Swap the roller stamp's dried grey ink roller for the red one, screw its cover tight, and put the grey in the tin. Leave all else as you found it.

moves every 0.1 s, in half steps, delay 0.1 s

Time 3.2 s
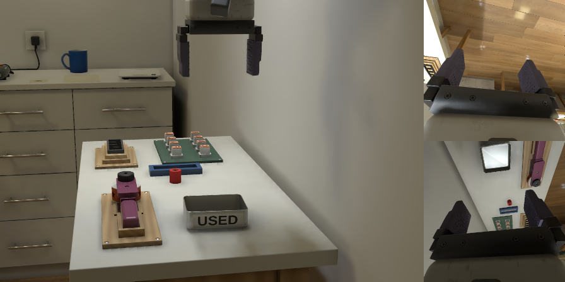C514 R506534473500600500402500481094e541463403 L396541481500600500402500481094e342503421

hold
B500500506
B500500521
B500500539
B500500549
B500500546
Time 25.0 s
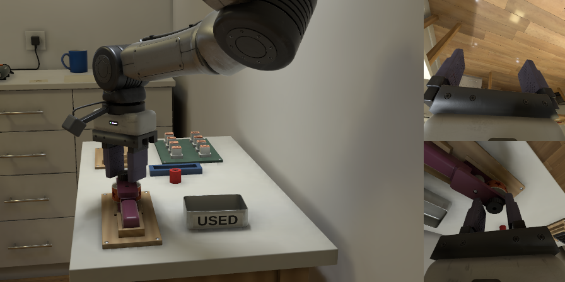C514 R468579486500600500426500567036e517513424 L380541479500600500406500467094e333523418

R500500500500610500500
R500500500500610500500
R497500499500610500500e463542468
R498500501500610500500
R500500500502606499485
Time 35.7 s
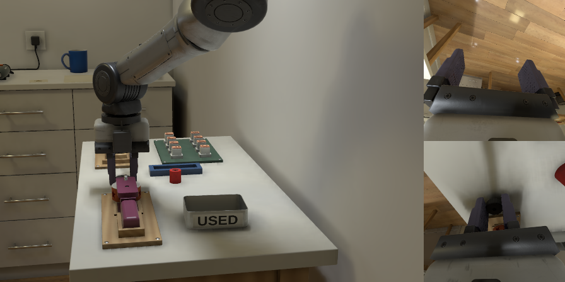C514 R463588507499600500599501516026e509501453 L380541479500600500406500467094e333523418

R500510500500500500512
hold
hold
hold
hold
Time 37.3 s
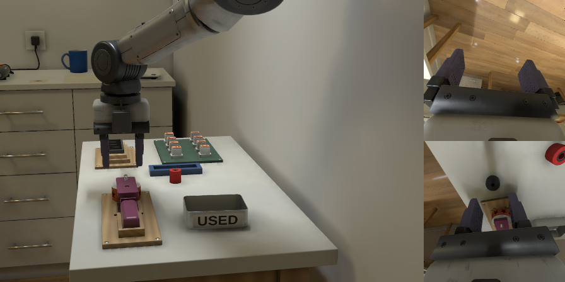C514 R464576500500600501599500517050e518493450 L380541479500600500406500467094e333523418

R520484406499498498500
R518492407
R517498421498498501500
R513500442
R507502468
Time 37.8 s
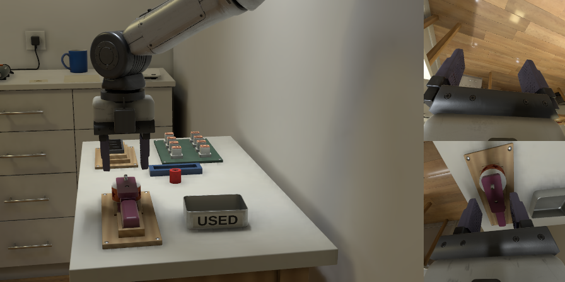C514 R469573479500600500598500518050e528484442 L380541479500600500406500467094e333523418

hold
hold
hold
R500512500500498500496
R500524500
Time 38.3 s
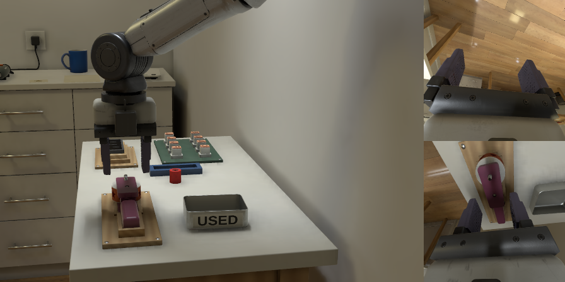C514 R469574478500600500598500519050e528484442 L380541479500600500406500467094e333523418

R500532500500498500500
R500532500
R500528500
R500520500
R500510500
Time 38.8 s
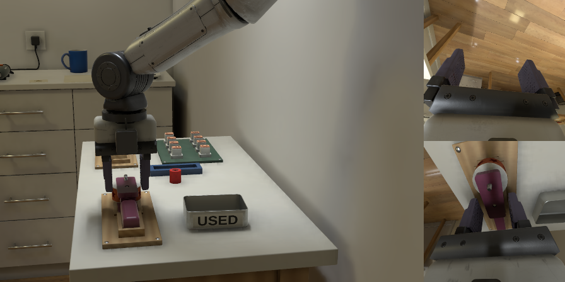C514 R469581478500600500598500520046e527488442 L380541479500600500406500467094e333523418

hold
hold
R500500500500500500478
hold
hold
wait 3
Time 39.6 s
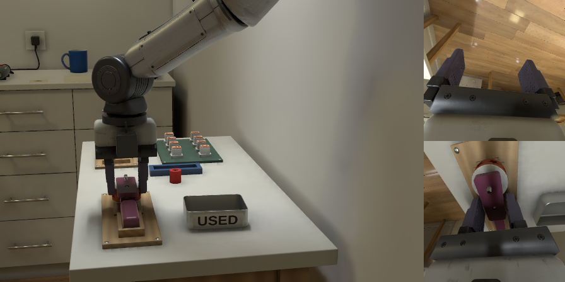C514 R469582478500600500598500520032e526489442 L380541479500600500406500467094e333523418

hold
hold
hold
R500500500500500500490
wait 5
R500490500
R500478500
R500466500
R505464504
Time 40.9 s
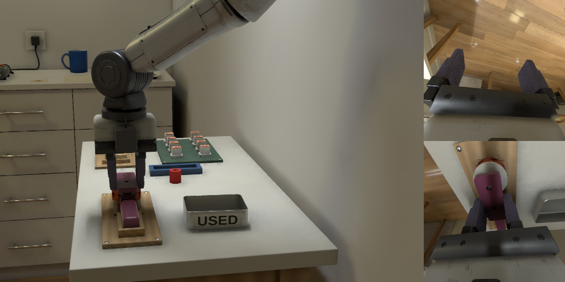C514 R469578477500600500598500520032e527487442 L380541479500600500406500467094e333523418

R526470522
R552482539
R572506554
R574528554
R560548544
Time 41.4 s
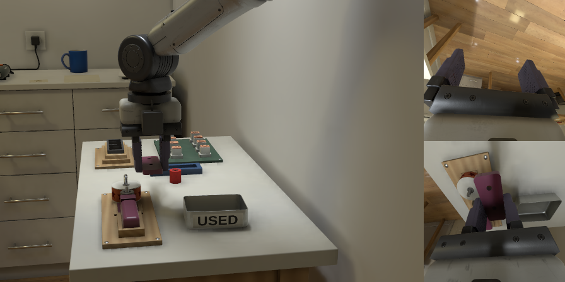C514 R482577487500600500598500520032e530482442 L380541479500600500406500467094e333523418

R540554530
R520554514
R506544503
R499534498
R500524500
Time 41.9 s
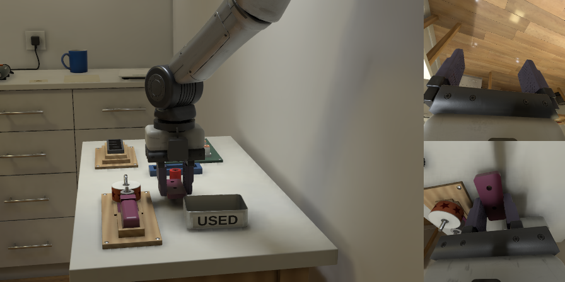C514 R488589491500600500598500520032e526489443 L380541479500600500406500467094e333523418

R500516500
R500512500500500500513
hold
hold
hold
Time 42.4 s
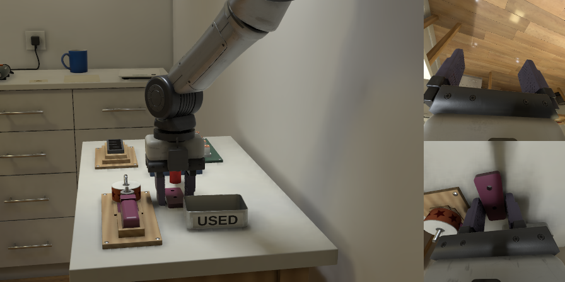C514 R488591491500600500598500520045e525490443 L380541479500600500406500467094e333523418

hold
hold
R500488500
R500474500
R501458502
R501452502503500501496
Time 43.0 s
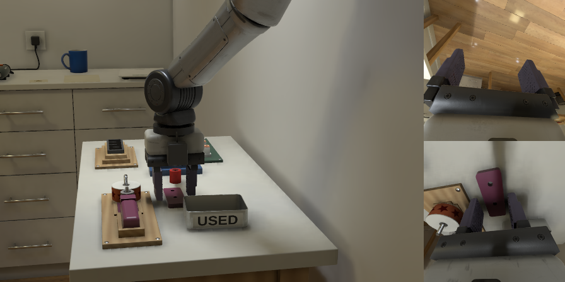C514 R488586491500600500598500520045e527487442 L380541479500600500406500467094e333523418

R497452499513500502500
R492456498524500505500
R484460493531500506500
R474464487534500508500
R466472480537500509500
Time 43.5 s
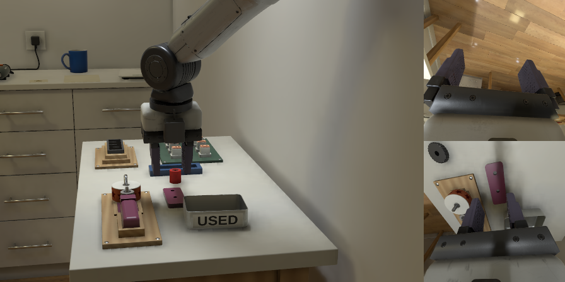C514 R485575490496598521598499520041e533477438 L380541479500600500406500467094e333523418

R461478476537500509500
R460486474534500508500
R458492475534500508500
R458496475536500507500
R458498475536500507500
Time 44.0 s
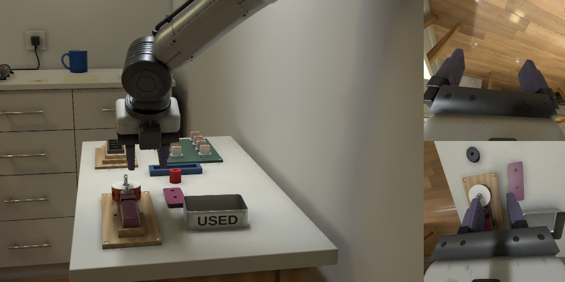C514 R474572484490586551598500520041e535479433 L380541479500600500406500467094e333523418

R465500479532500507500
R475502484525500507500
R487502494
hold
hold
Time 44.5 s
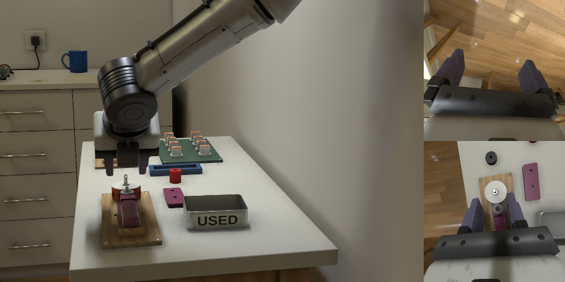C514 R468572480487575565598500520041e534485429 L380541479500600500406500467094e333523418

R502500499
R502502499500500500494
R500512500
R500524500
R500534500
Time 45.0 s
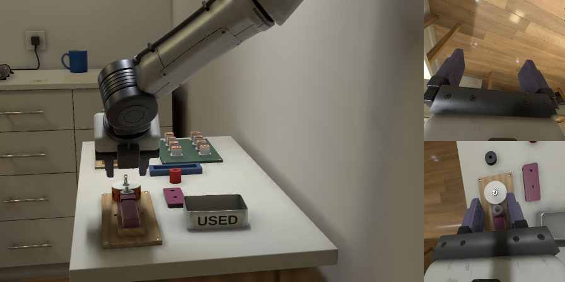C514 R469574480487575565598500519035e533487429 L380541479500600500406500467094e333523418

R500536500
R500532500
R500526500
R500518500
R500512500
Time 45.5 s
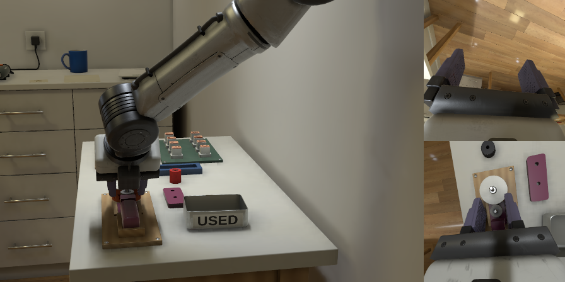C514 R469582480487575565598500520035e531492428 L380541479500600500406500467094e333523418

hold
hold
R502500499500500500483
hold
hold
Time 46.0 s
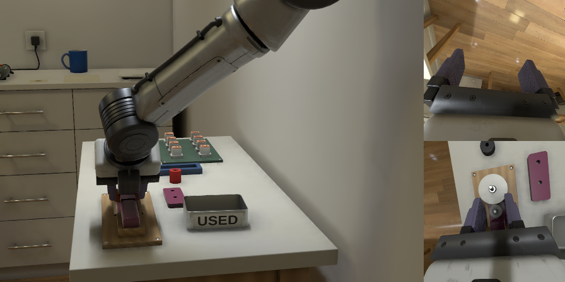C514 R469582480487575565598500520030e531493427 L380541479500600500406500467094e333523418

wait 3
R500500500500500500494
hold
hold
R500490500
R500478500
R501468502
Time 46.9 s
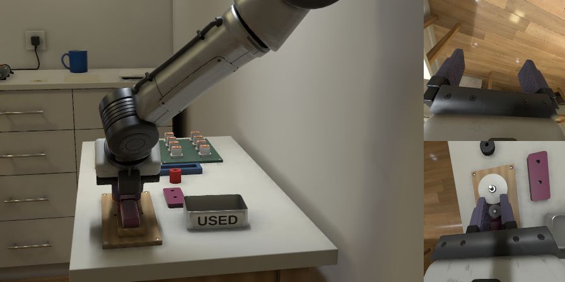C514 R469582480487575565598500520021e531492427 L380541479500600500406500467094e333523418

R498462501
R498460501
R504460500500502500500
R527466494502512499500
R551474489500524500500
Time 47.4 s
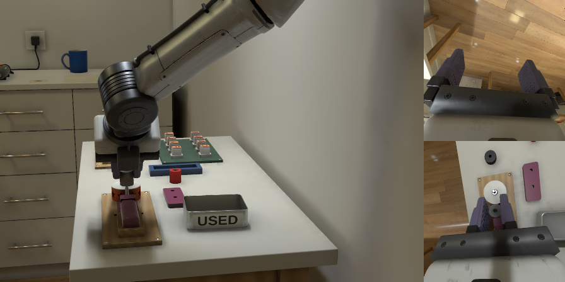C514 R469571480488575565598500518021e535483429 L380541479500600500406500467094e333523418

R569488484500534500500
R581498484500538500500
R583504480500538500500
R586508481500538500500
R586510481500538500500
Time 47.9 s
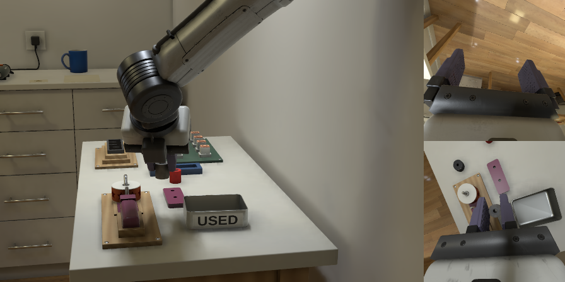C514 R488569475508575565599501488021e538474428 L380541479500600500406500467094e333523418

R581512481499536498500
R568510482499530498500
R550508488500524500500
R528504493500514500500
hold
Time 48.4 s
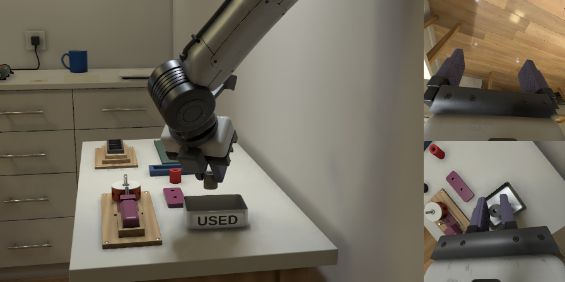C514 R506572471525575561592501462021e539470428 L380541479500600500406500467094e333523418

hold
hold
R497514502
R493530504
R493542504
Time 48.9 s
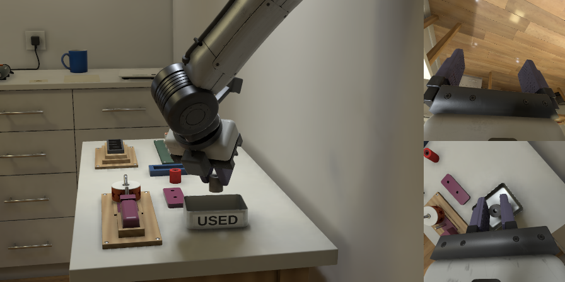C514 R506575472526575561592500461021e539474427 L380541479500600500406500467094e333523418

R496544500
R499538498
R501530497
R502520499
R501514502500500500510
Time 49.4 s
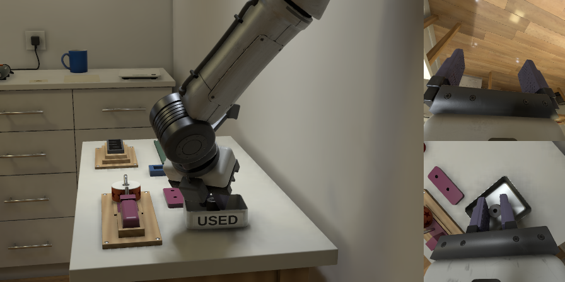C514 R505584472526575561592500461021e537482424 L380541479500600500406500467094e333523418

R500506500500500500509
R500502500
hold
hold
hold
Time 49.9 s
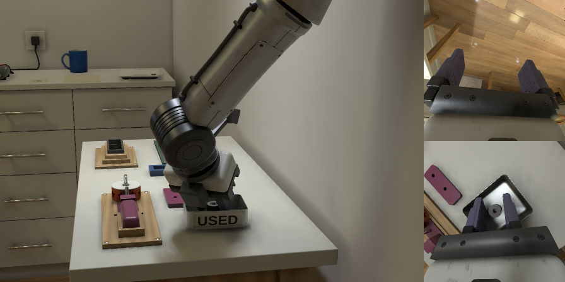C514 R505585472526575561592500461030e537483424 L380541479500600500406500467094e333523418

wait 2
R500488500
R500474500
R500458500
R498452505500498500512
R487458535500488500500
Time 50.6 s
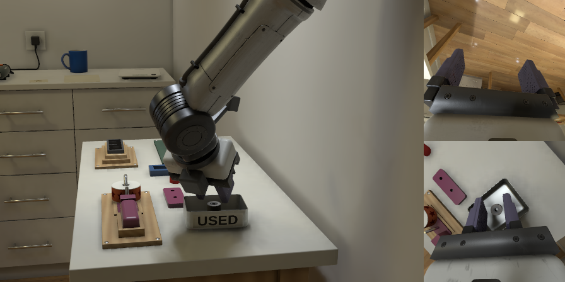C514 R505578472526575561592500461030e538479426 L380541479500600500406500467094e333523418

R474470568500474500500
R461482593500466500500
R457490603500464500500
R455496608500462500500
R455498608500462500500
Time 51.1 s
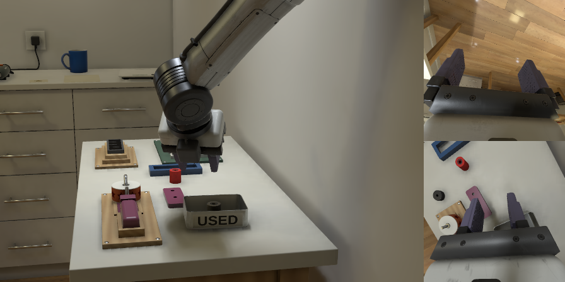C514 R496573495507575565599500489042e536477431 L380541479500600500406500467094e333523418

R457500607500462500500
R457500603500464500500
R464498587500468500500
R472496564503476501500
R486496533
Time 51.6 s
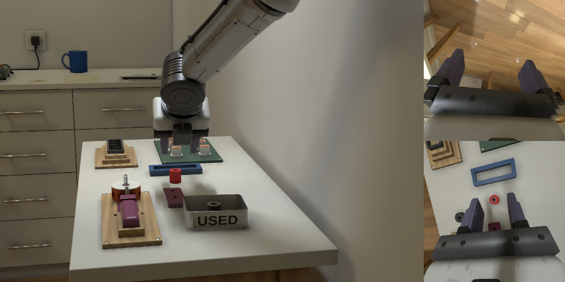C514 R487572519488575565598500518042e530484439 L380541479500600500406500467094e333523418

R494500510500496500500
hold
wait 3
R502500499
hold
hold
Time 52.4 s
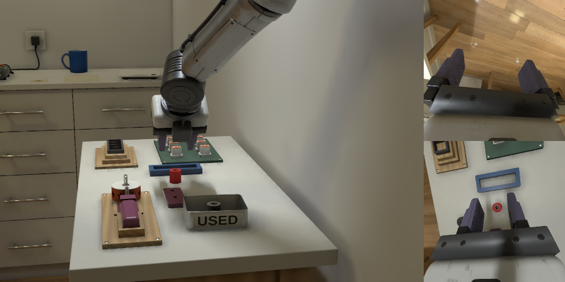C514 R486572520487575565598500520042e529485440 L380541479500600500406500467094e333523418

hold
R498516501
R496532505
R495544503
R497546502
R500540500
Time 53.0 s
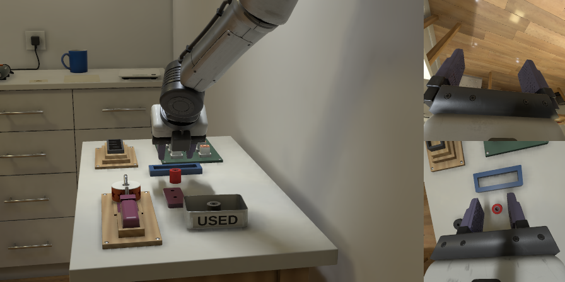C514 R486579521487575565598500520042e526491440 L380541479500600500406500467094e333523418

R502530499
R500518500
R500512500
R500508500
hold
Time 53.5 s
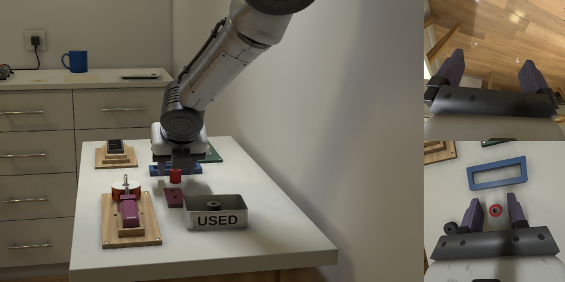C514 R486585521487575565598500520042e524495440 L380541479500600500406500467094e333523418

hold
R500498500500500500475
hold
hold
hold
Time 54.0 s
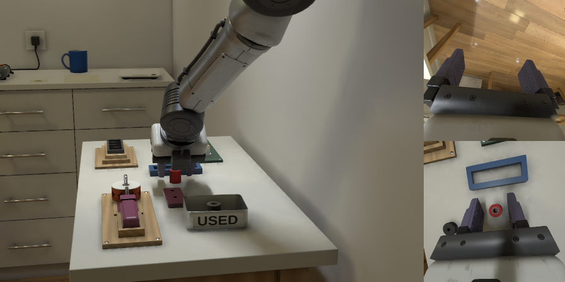C514 R486585521487575565598500520042e524495440 L380541479500600500406500467094e333523418

hold
hold
hold
hold
hold
R500500500500500500494
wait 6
R501500502
hold
hold
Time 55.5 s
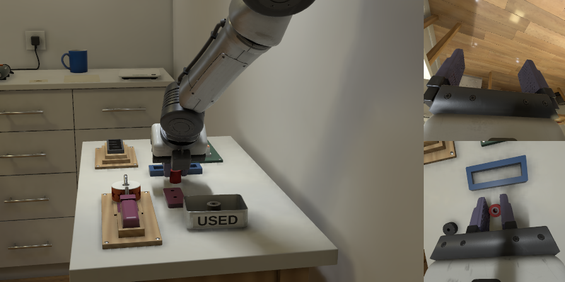C514 R486585521487575565598500520021e524495440 L380541479500600500406500467094e333523418

hold
R500486500
R500470500
R500452500
R498444497
R488444475
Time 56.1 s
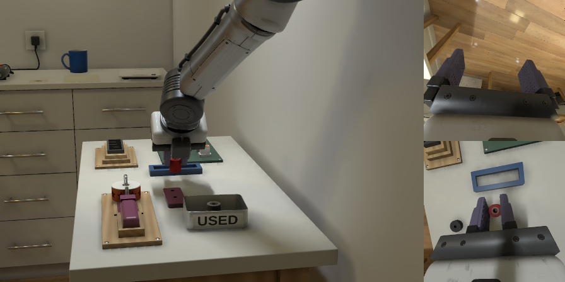C514 R486577521487575565598500519021e527488440 L380541479500600500406500467094e333523418

R475450448
R464466419
R457482407
R454496402
R455502404
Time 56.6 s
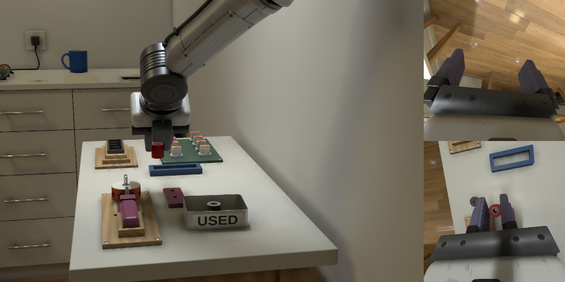C514 R476569501487575565598500519021e533481435 L380541479500600500406500467094e333523418

R463506418
R472506438
R483506466
hold
hold
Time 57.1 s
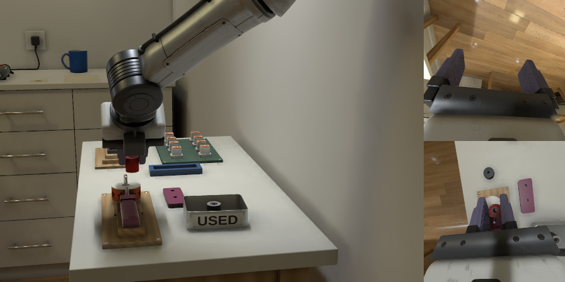C514 R470570488487575565598500519021e534483431 L380541479500600500406500467094e333523418

hold
hold
R498502485
R495504471
R494510462
R492514465
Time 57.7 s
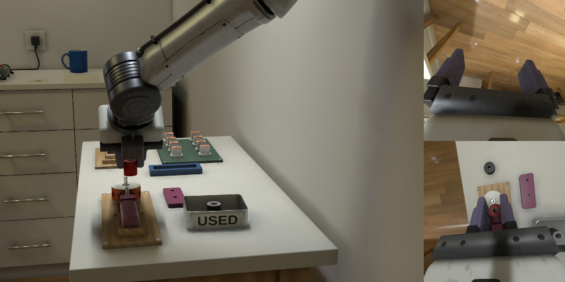C514 R469571483487575565598500520021e534484430 L380541479500600500406500467094e333523418

R495516480
R498514492
R502510499
hold
hold
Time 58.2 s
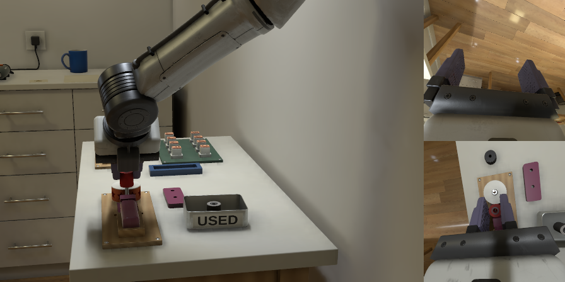C514 R469574480487575565598500519021e534486429 L380541479500600500406500467094e333523418

hold
R500502500
R500506500
R499510498
R499510498
R500510500
R500510500
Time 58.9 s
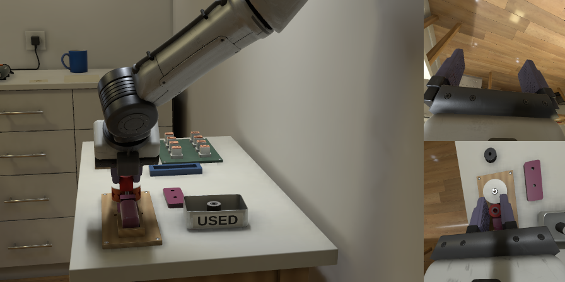C514 R469575480487575565598500520021e533488429 L380541479500600500406500467094e333523418

R500510500
R500510500
R500510500
R500512500
R500512500
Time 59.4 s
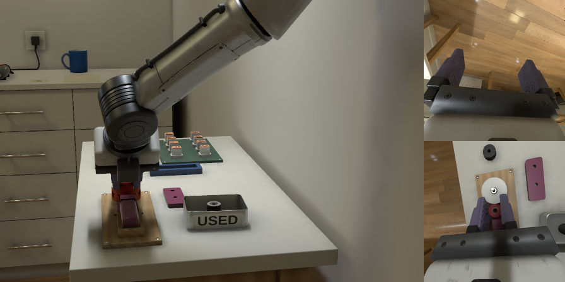C514 R469578480487575565598500519021e532490428 L380541479500600500406500467094e333523418

R500510500
R500510500
R500510500
R500510500
R500510500
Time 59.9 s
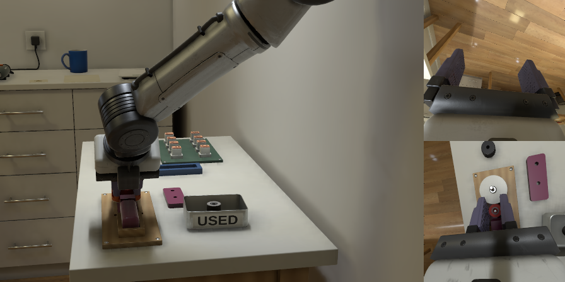C514 R469581480487575565598500520021e531492428 L380541479500600500406500467094e333523418

R500508500
hold
hold
R500502500500500500510
R500502500500500500509
hold
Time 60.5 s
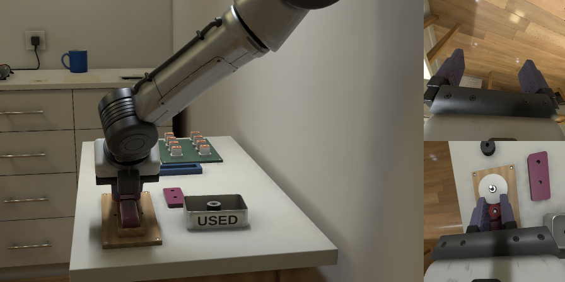C514 R468582480487575565598500520021e531493427 L380541479500600500406500467094e333523418

hold
hold
hold
R500492500
R500480500
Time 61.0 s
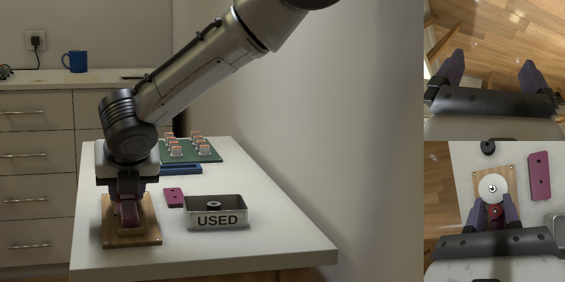C514 R468582480487575565598500520030e531493427 L380541479500600500406500467094e333523418

R501466502
R500456500
R504456502494500497520
R513466506481500495500
R522478515471500493500
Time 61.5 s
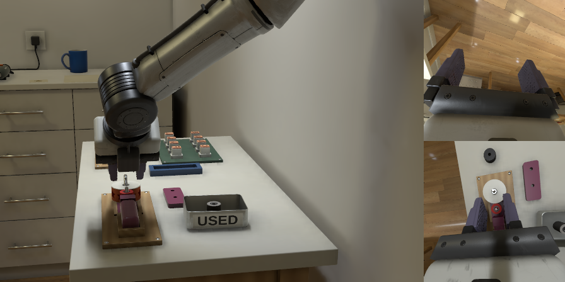C514 R470572480488579560598500519030e534484431 L380541479500600500406500467094e333523418

R531490519467500494500
R535498521464500493500
R538504522464500493500
R536506523464500493500
R535508521464500493500
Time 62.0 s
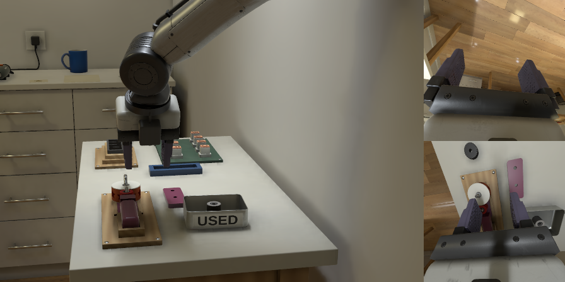C514 R479572486494594533598500520050e534476436 L380541479500600500406500467094e333523418

R535510521464500493500
R534514520463500491500
R530514517467500494500
R523512512472500495500
R516508507482500496500
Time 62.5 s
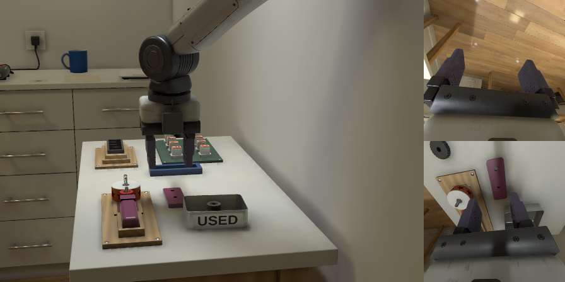C514 R487575491499600504598500520050e531479441 L380541479500600500406500467094e333523418

R505504504492500498500
hold
hold
hold
R502518499
R502538499
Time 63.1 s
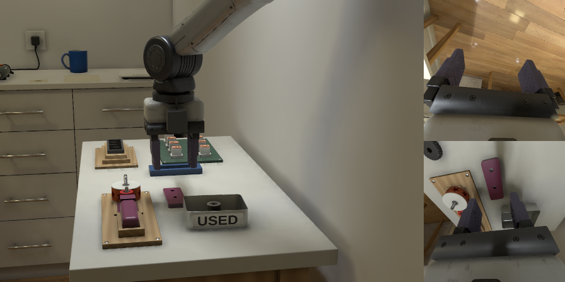C514 R488575491500600500598500520050e530480442 L380541479500600500406500467094e333523418

R499554498
R500556500
R500548500
R500536500
R500524500
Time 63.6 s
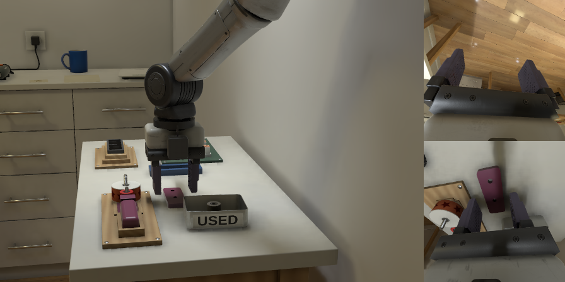C514 R488588491500600500598500520050e526489443 L380541479500600500406500467094e333523418

R500516500
R501508502
hold
R500500500
R500500500500500500474
